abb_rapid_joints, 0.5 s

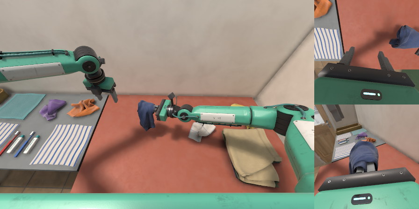R joints 67 36 -99 103 -88 -6 154, 577 54 1050, 34 92 -20, 94 -34 1, 4. L joints 106 51 -107 114 92 -78 51, 551 232 1145, 10 -2 -99, -19 -98 0, 69. Torso joints 781. Base. Head 0 48. Camera 135 1 1570, 67 0 -75, 0 -100 0
T_ROB_R: MoveAbsJ [67.2,35.9,-99.1,103.2,-88.2,-5.9,154.3], vmax, fine, tool0;
T_ROB_R: g_MoveTo 4.1;
T_ROB_L: MoveAbsJ [105.5,50.6,-107.3,113.6,92.4,-77.5,51.0], vmax, fine, tool0;
T_ROB_L: g_MoveTo 68.7;
Set_torso [780.9];
Set_base [0.0,0.0,0.0];
Set_head [-0.1,48.1];

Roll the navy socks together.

T_ROB_R: MoveAbsJ [67.2,35.9,-99.1,103.2,-88.3,-5.9,154.5], vmax, fine, tool0;
T_ROB_R: g_MoveTo 0.0;
Set_base [0.0,0.1,0.0];
Set_head [-0.2,48.1];
